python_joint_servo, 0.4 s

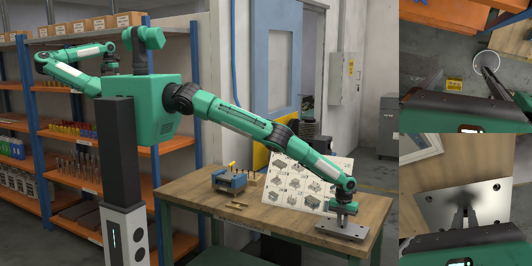R joints 31 65 -68 35 -74 54 -39, 386 -820 30, 0 0 -100, -3 -100 0, 11. L joints 41 122 -18 120 125 -100 17, 301 502 643, 0 0 -100, 0 -100 0, 110. Torso joints 867. Base. Camera -1069 -1122 773, 79 57 -22, 58 -82 -4
right.servo_j([0.541, 1.142, -1.181, 0.603, -1.286, 0.938, -0.683])
right.gripper.move(0.011)
left.servo_j([0.721, 2.136, -0.312, 2.097, 2.183, -1.744, 0.290])
left.gripper.move(0.110)
torso.move(0.867)
base.move(0.000, 0.000, 0.000)

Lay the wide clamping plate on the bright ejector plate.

right.servo_j([0.535, 1.191, -1.187, 0.687, -1.293, 0.933, -0.638])
right.gripper.move(0.025)
left.servo_j([0.731, 2.137, -0.324, 2.096, 2.181, -1.745, 0.284])
